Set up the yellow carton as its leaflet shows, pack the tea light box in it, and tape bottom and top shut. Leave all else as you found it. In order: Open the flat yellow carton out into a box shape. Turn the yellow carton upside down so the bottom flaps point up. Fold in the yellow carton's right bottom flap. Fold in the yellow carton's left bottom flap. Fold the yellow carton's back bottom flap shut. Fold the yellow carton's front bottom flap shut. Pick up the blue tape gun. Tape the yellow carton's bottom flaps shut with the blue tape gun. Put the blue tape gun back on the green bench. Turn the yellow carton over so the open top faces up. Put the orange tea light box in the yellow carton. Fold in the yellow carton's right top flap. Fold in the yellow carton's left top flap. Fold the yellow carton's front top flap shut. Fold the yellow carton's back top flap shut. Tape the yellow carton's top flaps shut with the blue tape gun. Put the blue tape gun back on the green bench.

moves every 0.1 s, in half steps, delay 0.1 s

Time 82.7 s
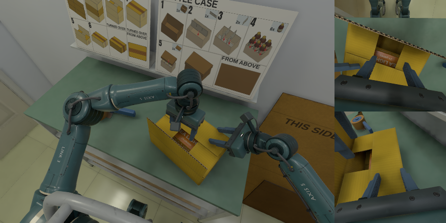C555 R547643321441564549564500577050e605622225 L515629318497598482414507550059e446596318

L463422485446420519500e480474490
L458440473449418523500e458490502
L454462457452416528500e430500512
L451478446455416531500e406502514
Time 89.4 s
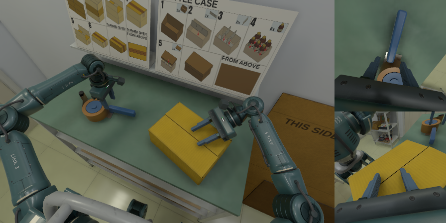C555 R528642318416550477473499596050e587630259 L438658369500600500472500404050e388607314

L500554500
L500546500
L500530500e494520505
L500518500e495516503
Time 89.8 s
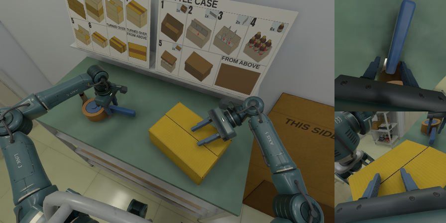C555 R528642318416550477473499596050e587630259 L438669369500600500472500404050e387611315

L500508500e498510501
hold
hold
hold
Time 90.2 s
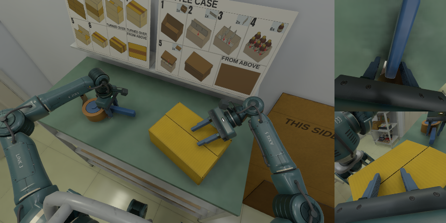C555 R528642318416550477473499596050e587630259 L438670369500600500472500404050e386612315

L500500500500500500460
L500500500500500500460
L502500501500500500461
hold
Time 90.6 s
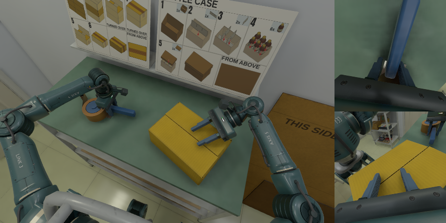C555 R528642318416550477473499596050e587630259 L438670369500600500472500404030e386612315

hold
hold
hold
hold
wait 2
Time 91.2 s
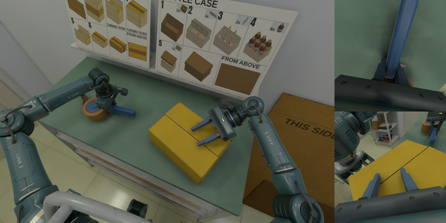C555 R528642318416550477473499596050e587630259 L439670369500600501472501404022e386612315

L498496501499500498500
L498488501497500495500
L498474501495500488500
L500462500493498481500
L506448500493494473500
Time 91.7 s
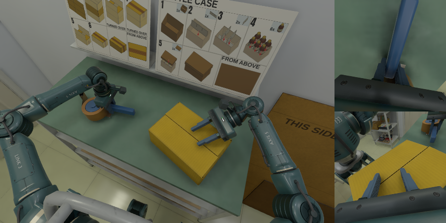C555 R528642318416550477473499596050e587630259 L438667369507600498472500404022e384613314

L513434498493488469500
L529424494494478465500
R500506500 L547424491496466463500
L564428490499454460500
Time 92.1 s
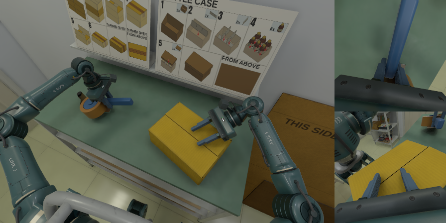C555 R528642318416550477473499596050e587630259 L442653369532595496485501401022e380613311

L570430489502446459500
L572432490506444458500e469500472
L569434493508444459500
L560434495508450459500
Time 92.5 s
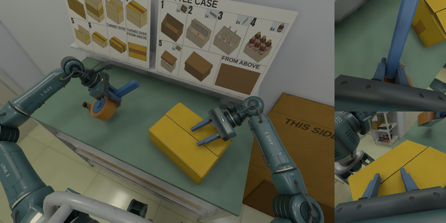C555 R528642318416550477473499596050e587630259 L457639366558580516524502403022e373614305

L551432496511458457500
L544430499513466458500
L540428499514472458500
L536426498514474458500
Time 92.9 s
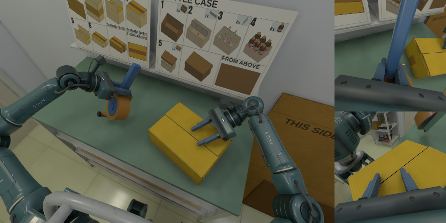C555 R528642318416550477473499596050e587630259 L467625365572557540551497414022e369616302

L534424498513476458500
L532424499513476458500e498488493
L530424498514476458500
L532426491514478460500
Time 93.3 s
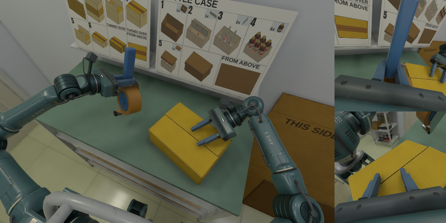C555 R528642318416550476473499596050e587630259 L474609365576529557563487423022e368615300

L536428486511480462500
L543432473509484469500
L552438457507486475500
L564448440505490485500
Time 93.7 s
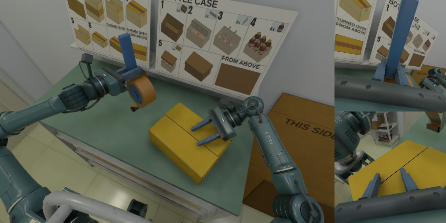C555 R528642318416550477473499596050e587630259 L482595360573506569568478430022e374610304

L574456426503496490500e555444525
L579466417e565434519
L583474412502500501500e575430516
L586484409e588428512
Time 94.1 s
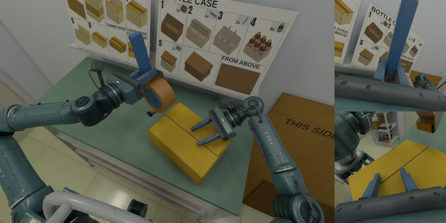C555 R528642318416550477473499596050e587630259 L498587344571500571569475432022e387597309

L588490407503500503500e596428506
L588494409503500503500e605432498
L589494410505500504500e612434489
L591494412505502504500e615438478
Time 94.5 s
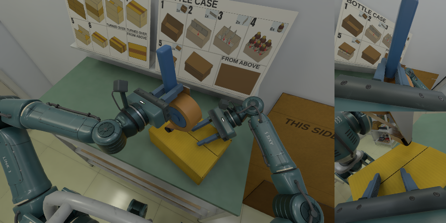C555 R528642318416550476473499596050e587630259 L516585325570500571569479431022e409583309

L593496413505502504500e618446468
L592502417505500504500e620456463
L592508421505500506500e619468456
L591520431505502506500e613482456
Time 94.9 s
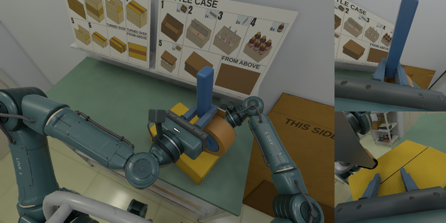C555 R528642318416550476473500596050e587630259 L536585307570500571570484430022e434573301

L586534442505502504500e606496460
L574552461503500503500e592510471
L559566478501500502500e578518484
R499510502 L539570495501502502500e557524496
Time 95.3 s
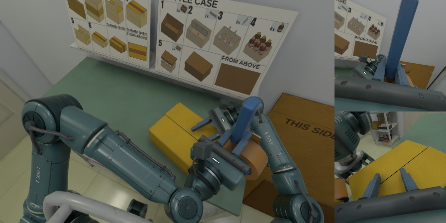C555 R528642318416550477473499596050e587630259 L553594296570500571571488430022e454574294

R499514502 L522568504501502502500e541524504
R498518501 L507556512e523520507
R498518499 L500542515502500501500
R500516500499502498500 L494526515
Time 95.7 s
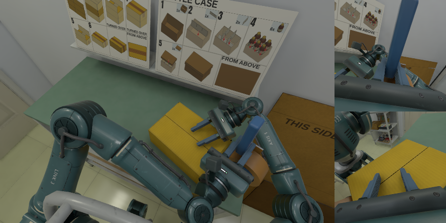C555 R528643318416549477473499596050e587631259 L557607297571500571570490430022e460578295

R500518500499502498500 L492514514
L492504514
L492500512
hold
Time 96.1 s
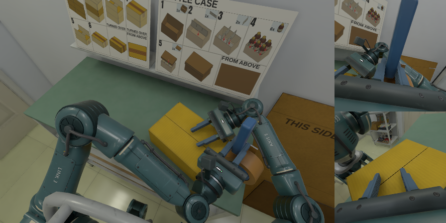C555 R528643318416549477474499596050e588631258 L556610298571500570570488430022e460579297

hold
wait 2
L497496510
L497488512
L497476512
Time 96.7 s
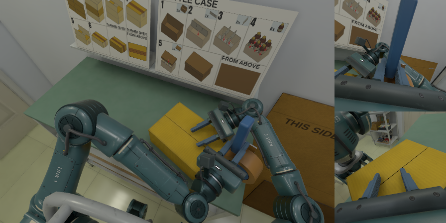C555 R528643318416549477474499596050e588631258 L556609299571500570570487430022e459579298

L495462509
L493452510
L490450514503500505500
L487452515501500502500e468482495
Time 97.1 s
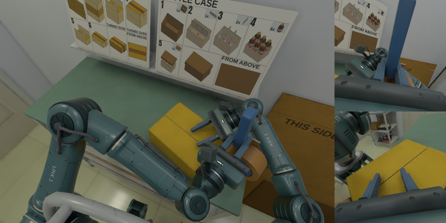C555 R528643318416549477474499596050e588631258 L555601300571500570570486430022e455577298

L484460518502498501500
L485470516499500498500
L487482515495500496500
L490494514495500494500
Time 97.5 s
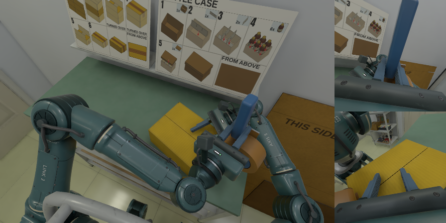C555 R528643318416549477474499596050e588631258 L552595303571500571570485430022e449575299

L492510512
L493520510499500498500
L494520507
L497516503
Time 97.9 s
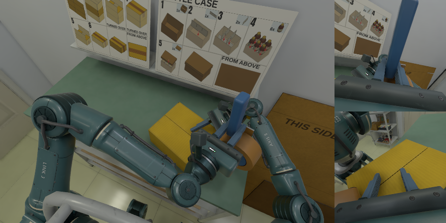C555 R528643318416549477474499596050e588631258 L550597305571499570569483430022e448576301

L499516502498498499500
L503516503
hold
L503516503498502501500
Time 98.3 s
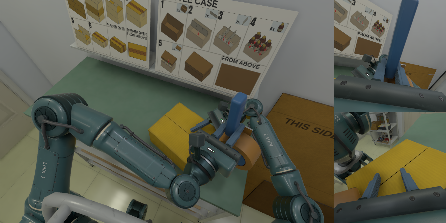C555 R528643318416549477474499596050e588631258 L550597305570499571570483431022e448577301

hold
hold
R506512508499504498500 L500516506498500501500
R509504517499508498500 L492516512494500498500
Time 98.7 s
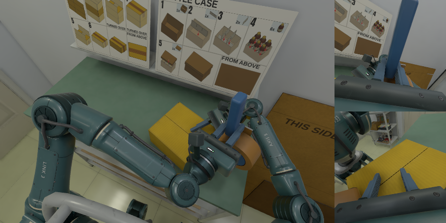C555 R528643319416549478474499597050e588631258 L550597305571499571570482430022e448577301

R519492528499518498500 L480516525491500495500e476506516
R526482539499526498500 L468518536490500493500e463510525
R543480546501536498500 L455520547486500490500e447520537
R551488546500540500500 L446522557482500484500e435530543
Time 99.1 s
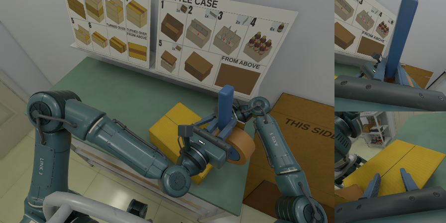C555 R533640326414550493492500600050e589629257 L543597312571499571567471432022e440579306

R549500540500536500500 L439526563480500484500e426536545
R536510527500526500500 L439528563480500484500e425540540
R520520516500514500500 L440530561481500486500e425544534
R508526507 L442530562483500487500e425546528
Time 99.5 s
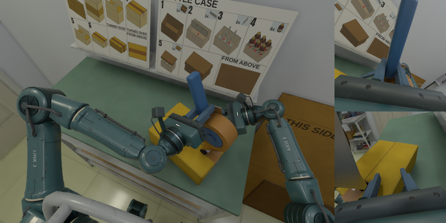C555 R541642332414550510511500599050e592630253 L531599324571499571561450438022e424587315

R501522502 L442530560484500489500e425546521
R500516500 L442528560486500490500e425546515
R500518500 L442528560490500493500e424546509
L442526560491500495500e424546502
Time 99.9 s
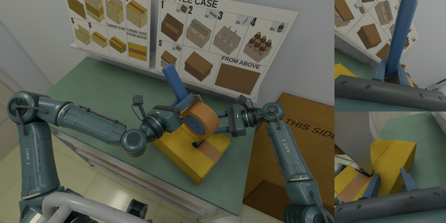C555 R541643332413549511512500599050e593631253 L519603337571499570553435445022e408597319

L442526560493500496500e426544495
L442526562493498496500
L442524562494500498500
L442522562496500501500
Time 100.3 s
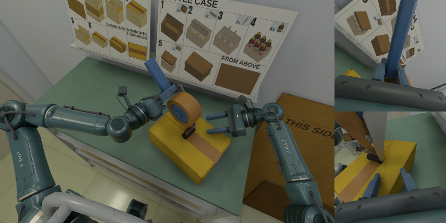C555 R541643332413548510512500599050e593631253 L506606349571499571548427451022e393607317

L442522562496500501500e438536477
L442522560496500499500e447528474
L442522562496500499500
L442522562496498501500
